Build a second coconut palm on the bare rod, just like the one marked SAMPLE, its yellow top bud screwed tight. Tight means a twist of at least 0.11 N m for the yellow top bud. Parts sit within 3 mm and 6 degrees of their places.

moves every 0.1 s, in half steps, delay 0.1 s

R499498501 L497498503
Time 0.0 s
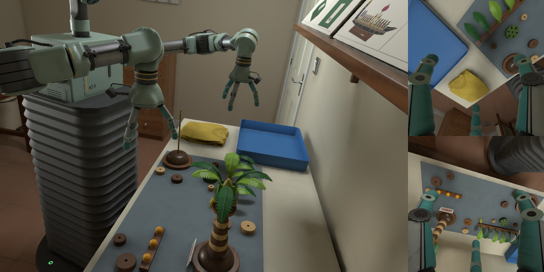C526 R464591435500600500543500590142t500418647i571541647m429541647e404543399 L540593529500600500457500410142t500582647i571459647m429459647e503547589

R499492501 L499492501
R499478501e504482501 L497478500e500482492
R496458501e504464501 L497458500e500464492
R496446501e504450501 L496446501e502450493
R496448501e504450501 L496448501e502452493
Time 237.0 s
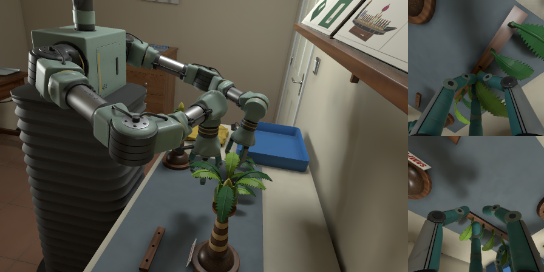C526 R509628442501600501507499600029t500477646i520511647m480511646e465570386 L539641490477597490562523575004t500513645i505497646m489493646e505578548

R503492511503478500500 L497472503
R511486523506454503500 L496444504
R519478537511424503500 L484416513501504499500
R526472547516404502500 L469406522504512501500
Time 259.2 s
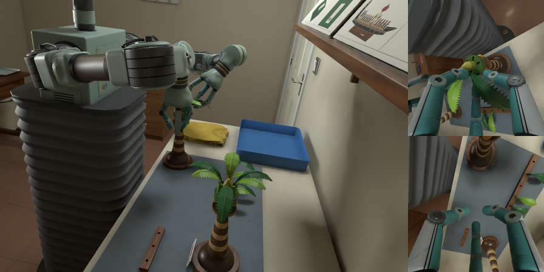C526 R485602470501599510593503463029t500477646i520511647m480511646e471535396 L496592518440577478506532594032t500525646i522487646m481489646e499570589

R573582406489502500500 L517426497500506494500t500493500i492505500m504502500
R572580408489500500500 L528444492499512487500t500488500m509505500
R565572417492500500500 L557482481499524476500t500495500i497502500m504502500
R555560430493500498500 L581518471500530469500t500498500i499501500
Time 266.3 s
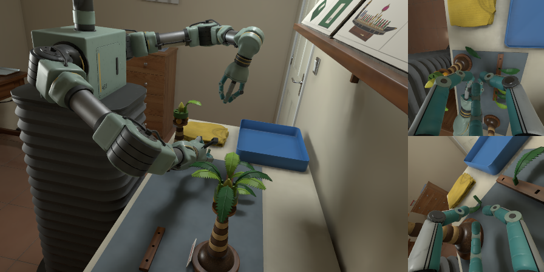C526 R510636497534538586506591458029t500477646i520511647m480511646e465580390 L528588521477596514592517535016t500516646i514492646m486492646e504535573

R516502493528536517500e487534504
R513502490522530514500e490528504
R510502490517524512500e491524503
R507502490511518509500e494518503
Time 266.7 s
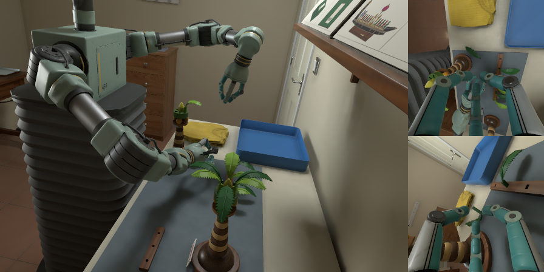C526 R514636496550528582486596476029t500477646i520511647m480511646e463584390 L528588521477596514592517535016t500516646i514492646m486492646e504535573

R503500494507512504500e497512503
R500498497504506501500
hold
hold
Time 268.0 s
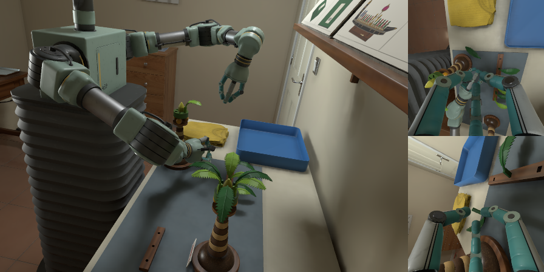C526 R513640508554539575471592473022t500480645i516509645m484509645e475579405 L528588522477596514592517535016t500516646i514492646m486492646e504535573

R501512538
R503506520
R500500508
hold
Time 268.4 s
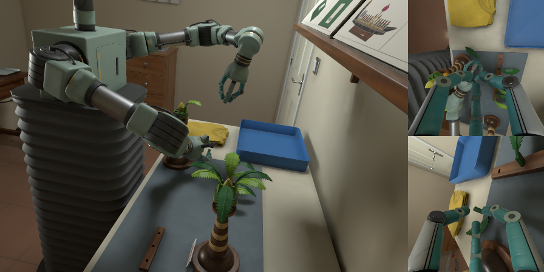C526 R513644516553543573469590469027t500478646i519511647m482511646e479579415 L528588522477596514592517535016t500516646i514492646m486492646e504535573

hold
hold
hold
R497498497
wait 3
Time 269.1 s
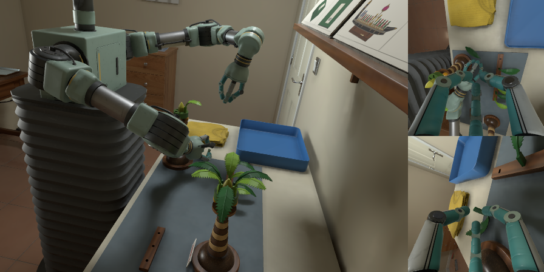C526 R513644516553543573469590469027t500478646i519511647m482511646e479580415 L528588522477596514592517535016t500516646i514492646m486492646e504535573

R507504510499498501500i499499500
R514512523494496503500t500504499i495497498m504498499
R517514529t500500501i499500500m499501501
R512512524t500501500i501500500m500500501
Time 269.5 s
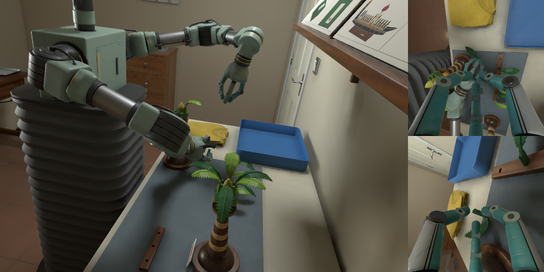C526 R515645518552545573469589467023t500480646i516509646m483510646e480579417 L528588521477596514592517535016t500516646i514492646m486492646e504535573

Ri502501501
Rt500504500i497498500m503498500
R499496499t500505500i496498500m505497500
Rt500505500i496498500
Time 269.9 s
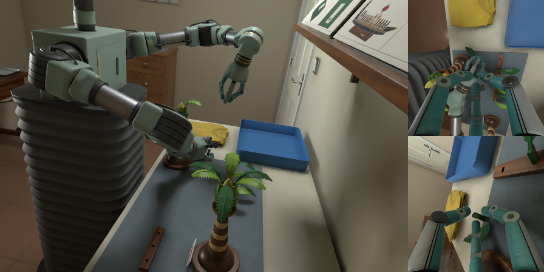C526 R517647521551546573468589467022t500481647i516509646m483510647e481580420 L528588522477596514592517535016t500516646i514492646m486492646e504535573

Rt500505500i496498500m505497500
Rt500504500i496498500m504498500
Rt500503499i496498498m505497498
Rt500506497i492495496m509495495
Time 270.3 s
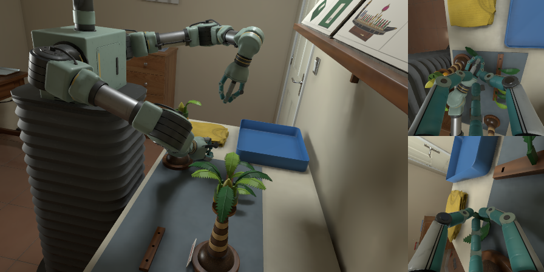C526 R517647521552546573468589467012t500487647i512507647m488507647e481580420 L528588522477596514592517535016t500516646i514492646m486492646e504535573

Rt500506497
Ri492496496
Rm507498497
Rt500502499m504498498
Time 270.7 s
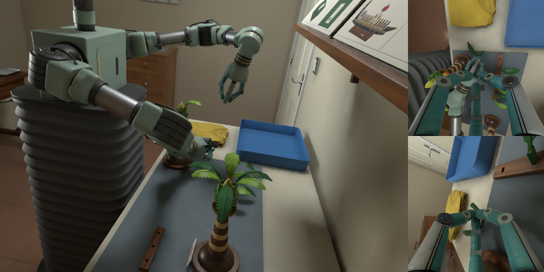C526 R517647521552546573468589467000t500491644i507504644m494503644e481580420 L528588522477596514592517535016t500516646i514492646m486492646e504535573

Rt500496502i504503503m496503503
Rt500499501i500500501m500500501
R499488499t500503499i496498498m504498498
R499480499t500499501i502501501m498501501e506480500
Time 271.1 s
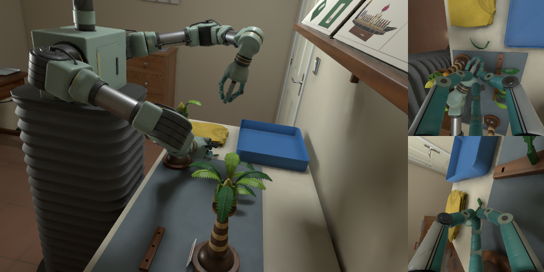C526 R517647521552546573468589467003t500490646i508505645m492504645e481580420 L528588522477596514592517535016t500516646i514492646m486492646e504535573

R499472499e507474502
R497472500i503502502e507474502
R494478500m498501501
hold
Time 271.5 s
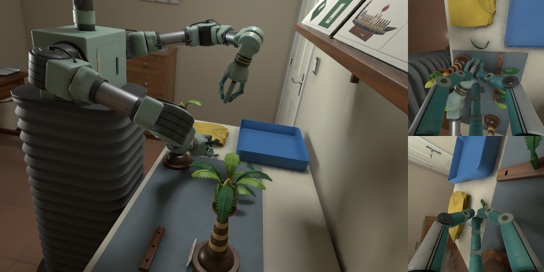C526 R517643520552546573468589467007t500489646i510506646m491505646e482576421 L528588522477596514592517535016t500516646i514492646m486492646e504535573

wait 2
Lt500502501i502499501m498499501
Lt500515505i513492505m487493505
Lt500536506i524486506m471483506
Lt500551502i545474502m452473501
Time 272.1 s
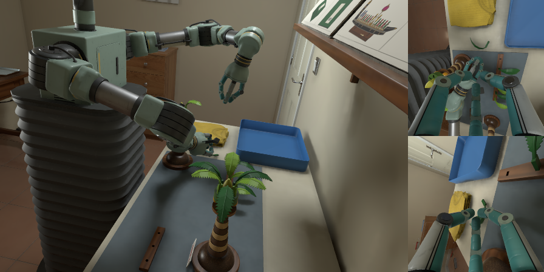C526 R517642520552546573468589467007t500488647i510506647m490506646e482574420 L528588522477596514592517535023t500520648i517490648m483490648e504535573

Lt500543498i542476498m462478499
Lt500527496i528484496m478487497
Lt500516495i518490494m484491495
Lt500509497m490494496
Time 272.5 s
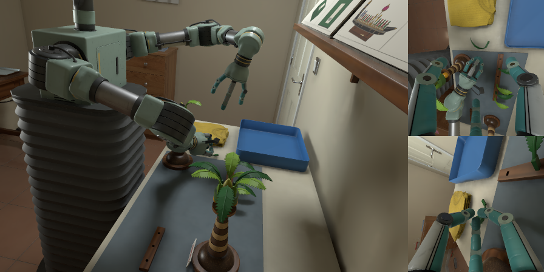C526 R517642520552546573468589467007t500488647i510506647m490506646e482574420 L528588522477596514592517535127t500573650i562464650m439465650e504535573

hold
hold
R506490477t500496500i503502500m496502500 L497518508500490494500t500494500i496502500m504502500
R513484453 L496542518500480489500t500487500i489506500m510506500
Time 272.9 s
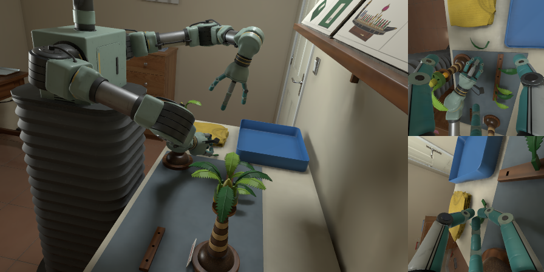C526 R517642520552546573468589467007t500488647i510506647m490506646e482574420 L528588522477596514592517535142t500582647i571459646m430459647e504535573

R517480425i503502500 L495570532499468484500m510506500
R514478414 L495584538499462482500t500491499i490505499m509505499
R513478407t500499500 L497592542497458480500t500495500i490506500m509505500
R511478408 L497594542496456479500t500495500i490506500m510506500
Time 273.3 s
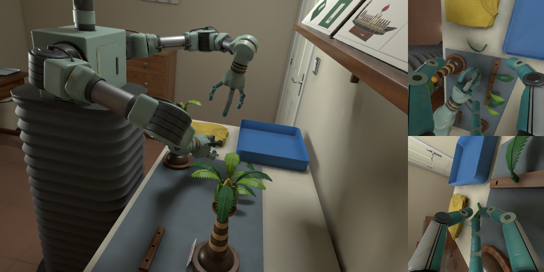C526 R519639510552546572468589467015t500485647i513508647m486508646e480571411 L528598526483598511587510549121t500568647i559466647m441466647e503544581

R508482425 L495594544495454480500t500495500i489506500m510506500
R504486446 L495592544493454482500t500493500i490506500m510506500
R499492473 L497586540493458484500t500493500i490506500m510506500
L497576537495464486500t500492500i490506498m510506499
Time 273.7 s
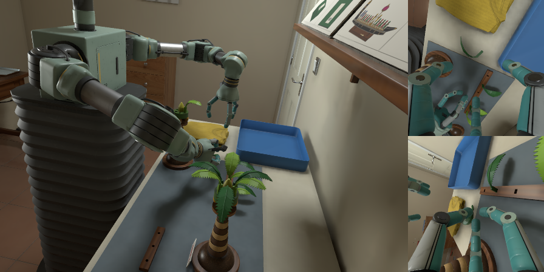C526 R521637496552546573468589467016t500484647i514508647m486508646e474569399 L528616534493600504570502571097t500561647i547473646m452473647e499558593

R499498499 L498558527494472489500t500492500i490506494m510506495
L498538518496482493500t500491499i490506490m510506490
L497518508497490494500t500491499i489506488m512506487
Lt500489496i490506492m510506491
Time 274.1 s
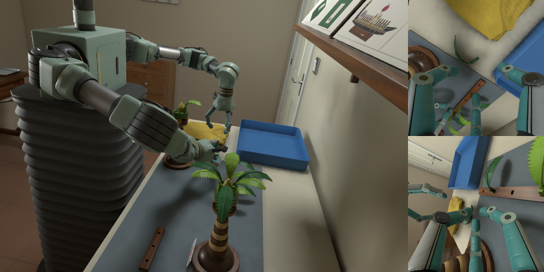C526 R521636495551546573468589467016t500484647i514508647m486508646e473569397 L528627539499600500556500583070t500551647i534481641m466480642e494568600

Lt500488491i490506495m510505495
Lt500488489i491505499m509505499
Lt500488490i495503499m505503499
R497496500 Lt500490494i496502500m505503500
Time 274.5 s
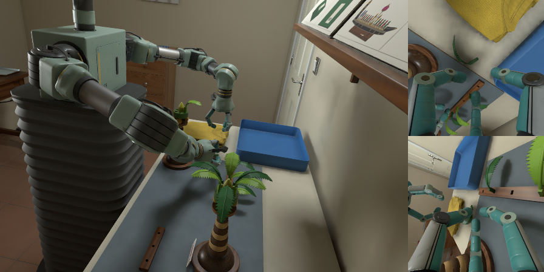C526 R521636495552546573468589467016t500484647i514508647m486508646e473569397 L528628540501600500554500584042t500536638i522488633m478487633e493569601

Lt500492498i497502500m504502500
L497498497t500495499m503502500
R497496500 L499498496t500495500i498501500
Lt500494500
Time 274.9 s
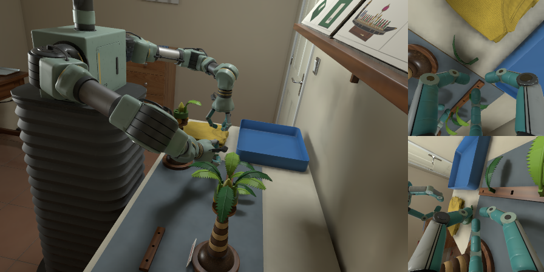C526 R521636495552546573468589467016t500484647i514508647m486508646e473569397 L528628540501600500554500584027t500525633i518490633m483490633e493569601

R497496500 Lt500496499i497502498m503502498
Lt500497500i499500500m501500500
Lt500498498i497502498m504502498
Lt500499501i501499501m499499501
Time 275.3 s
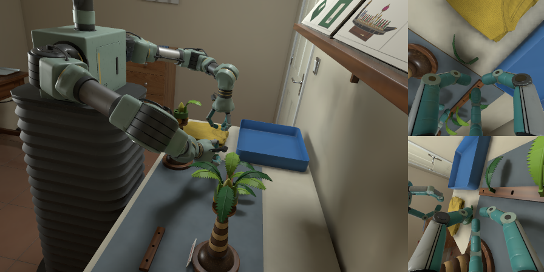C526 R521636495552546573468589467016t500484647i514508647m486508646e473568397 L528629539501600500554500584020t500519632i515491632m485491632e493569601

R497496500
R497494503500498500500 Lt500500501
R494490508500494500500
R491484514501488499500
R487478521501482499500
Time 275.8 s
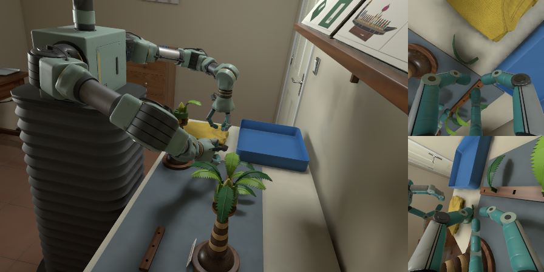C526 R521636496550546574469589466016t500484647i514508647m486508646e474568398 L528629539501600500554500584021t500519633i516490633m484490633e493569601

R483472522500478497500
R478468527497472497500
R474466528496468499500
R471466528493464498500
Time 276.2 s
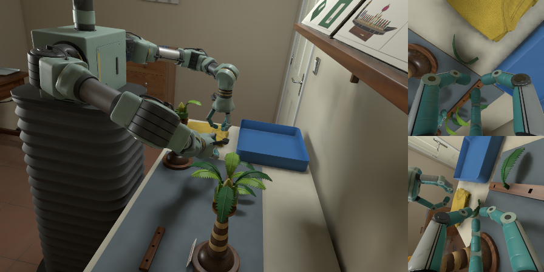C526 R518631500540545580476589462016t500484647i514508647m486508646e474566398 L528629539501600500554500584021t500519633i516490633m484490633e493569601

R469470522489462497500
R467470515484460496500e507476507
R466476505479458495500
R469480494472458497500e504478504
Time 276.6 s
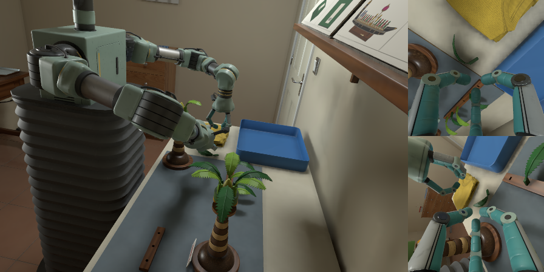C526 R512626504521550584488586451016t500484647i514508647m486508646e476561399 L528629539501600500554500584021t500519633i516490633m484490633e493569601

R475484483466460497500e506478509
R482488470460464494500e506472509 Le503504494
R492490457456468492500e507472510
R501492446452474491500e504472507
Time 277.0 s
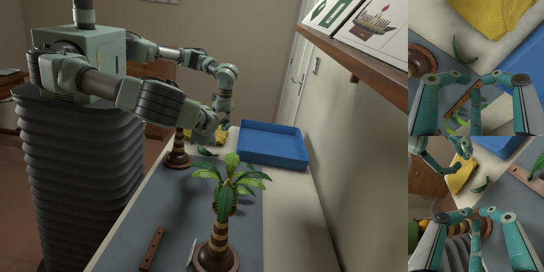C526 R508624501504567574504574433016t500484647i514508647m486508646e476555400 L529628539501600500554500584021t500519633i516490633m484490633e493568601

R512486435449480491500e506468511
R521482427446486491500e504466510
R529478421445492489500e505468514
R538468418446498488500e505470514
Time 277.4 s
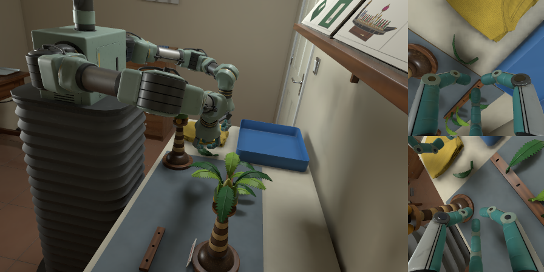C526 R511623488500586550517549415016t500484647i514508647m486508646e477549401 L528629539501600500554500584021t500519633i516490633m484490633e493569601

R541462418448504487500e504472513
R542456420451510487500e504472513
R539452423453514487500e503474511
R536448428459518487500e503476511
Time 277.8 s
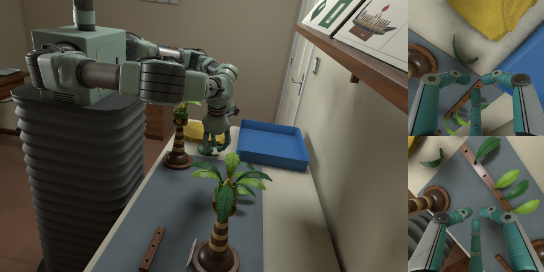C526 R519617473509597521517519403016t500484647i514508647m486508646e477544403 L528629539501600500554500584021t500519633i516490633m484490633e493569601

R532448435465518487500e503478511
R526450444469518488500e501478510
R522452451475518488500e503482511
R517458461479516490500e503484511
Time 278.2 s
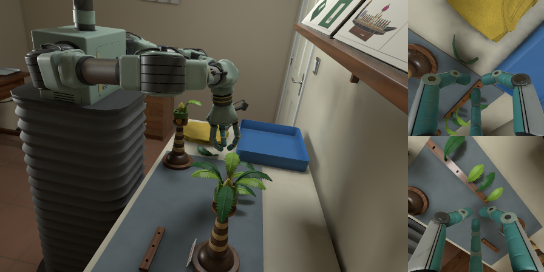C526 R525608462518598499507498400016t500484647i514508647m486508646e477539404 L528629539501600500554500584021t500519633i516490633m484490633e493569601

R512466469483514491500e503490509
R507474479489510494500e504494510
R503482486493506496500e501496504
Re503500506
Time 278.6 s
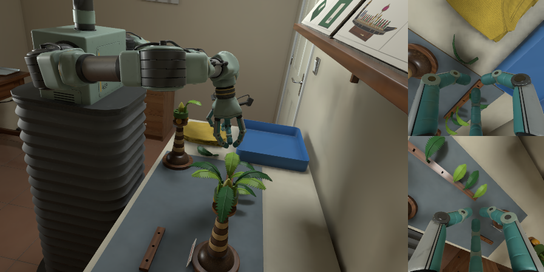C526 R528603456522597488498488401016t500484647i514508647m486508646e477536405 L528628539501600500554500584021t500519633i516490633m484490633e493569601

hold
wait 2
R496498499
R496492507 L497512500
R491480523 L497536500
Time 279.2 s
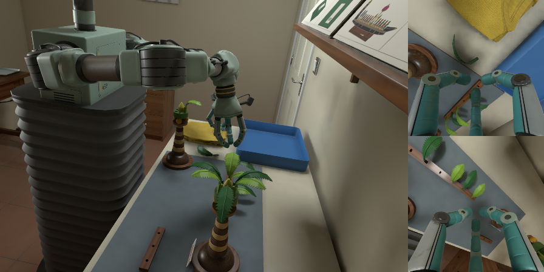C526 R528602456522597487498487401016t500484647i514508647m486508646e477536405 L528629539501600500554500584021t500519633i516490633m484490633e493569601

R490468538 L499564501501502501500
R488462548 L501580501
R489464547 L501588501499502501500
R491470539 L501590501
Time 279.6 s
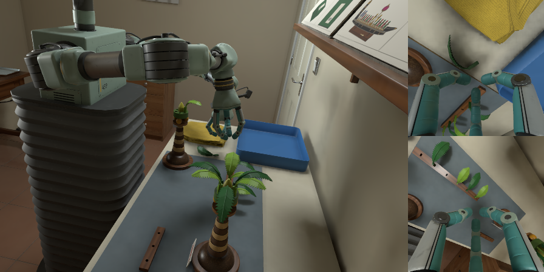C526 R527597462522597487498487401016t500484647i514508647m486508646e478533409 L529640540500600500555500583021t500519633i516490633m484490633e492574600

R494478525 L500580503
R496486513 L499560501500502500500
L499536499
L497516497
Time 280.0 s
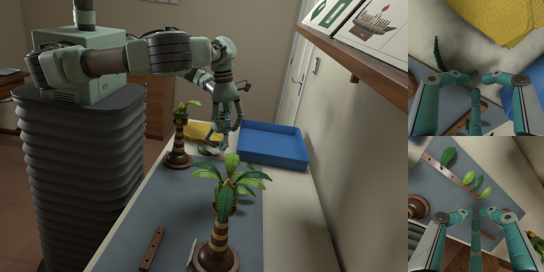C526 R527594467522597487498487401016t500484647i514508647m486508646e479530413 L529654540499600499556501583021t500519633i516490633m484490633e491582598

hold
hold
hold
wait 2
R496500496
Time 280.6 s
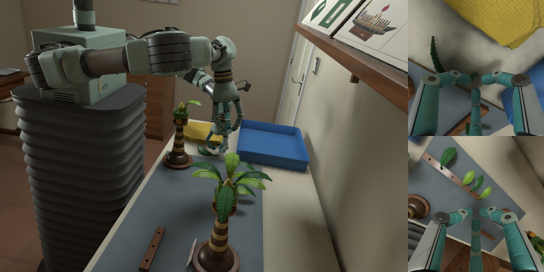C526 R526594467522597487498487401016t500484647i514508647m486508646e479530413 L529655540499600499556501583021t500519633i516490633m484490633e490584598

hold
hold
hold
hold
L500512500501498499500
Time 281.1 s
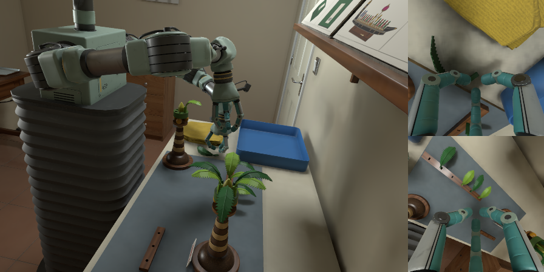C526 R526594467522597487498487401016t500484647i514508647m486508646e479530413 L529655540499600499556501583021t500519633i516490633m484490633e490584598

L500526500
L499534499
L497528497500500497500
L497518497
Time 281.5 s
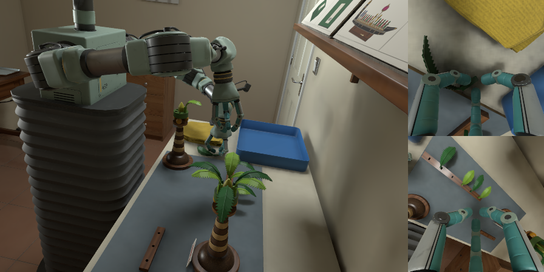C526 R526594467522597487498487401016t500484647i514508647m486508646e479530413 L529660540500600500555500583021t500519633i516490633m484490633e490586597

L497514497
hold
L497502500
hold
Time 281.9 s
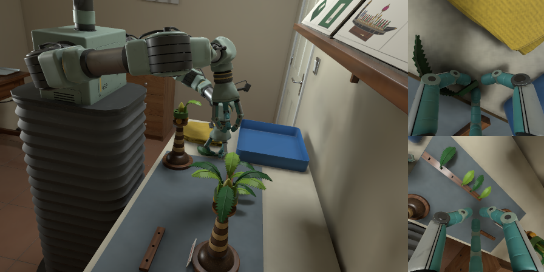C526 R526594467522597487498487401016t500484647i514508647m486508646e479530413 L529663540501600500555500583021t500519633i516490633m484490633e489588596

R499498499
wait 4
Lt500496500i497503500m503502500
Lt500495500i496503500m504503500
Lt500495500m504503500
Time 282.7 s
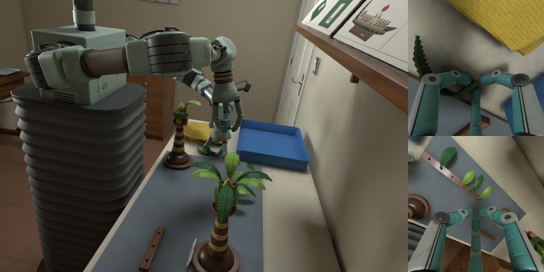C526 R526594467522597487498487401016t500484647i514508647m486508646e479530413 L529663540501600500555500583018t500517633i515491633m485491633e489588597

Lt500501500i499500500m501501500
Lt500498499i497502498m503502498
Lt500497498i495503497m505502497
L499498499
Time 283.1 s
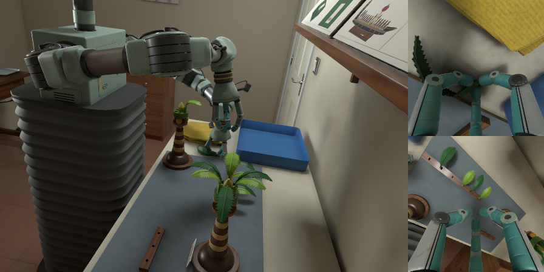C526 R526595467522597487498487401016t500484647i514508647m486508646e479530413 L529663540501600500555500583011t500514632i512493632m488493632e489588597

Lm504502498
hold
hold
hold
